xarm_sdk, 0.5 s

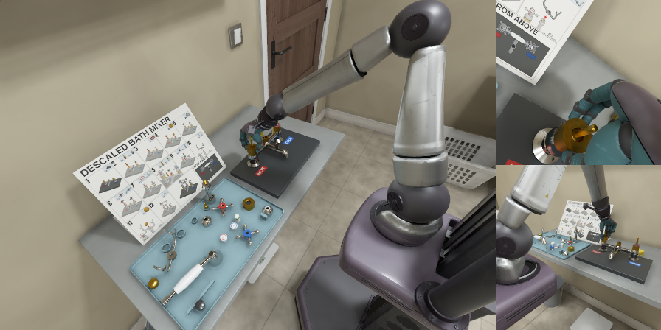R 580 -19 926, -1 0 -100, 100 -2 -1, 33, tips 13 22 124, 24 70 125, 6 71 125, -10 41 57, -22 41 52. Base. Camera 120 470 1504, 50 -50 -71, -76 -65 -9
arm.set_servo_cartesian([580.0, -19.4, 925.9, -179.4, 0.0, 89.1])
arm.set_gripper_position(293)
arm.move_thumb(12.8, 22.3, 124.0)
arm.move_index(24.3, 70.0, 125.3)
arm.move_middle(6.2, 70.8, 124.9)
arm.move_ring(-9.6, 41.0, 57.0)
arm.move_little(-21.6, 41.0, 52.0)
base.move(0.0, 0.0, 0.0)

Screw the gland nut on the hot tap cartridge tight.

arm.set_servo_cartesian([580.8, -18.8, 926.7, -180.1, -0.2, 25.5])
arm.set_gripper_position(160)
arm.move_thumb(19.5, 49.6, 116.0)
arm.move_index(22.1, 56.3, 122.0)
arm.move_middle(5.9, 58.0, 120.2)
arm.move_ring(-10.6, 42.4, 55.7)
arm.move_little(-21.7, 41.5, 50.7)
base.move(-0.2, 0.0, 0.0)
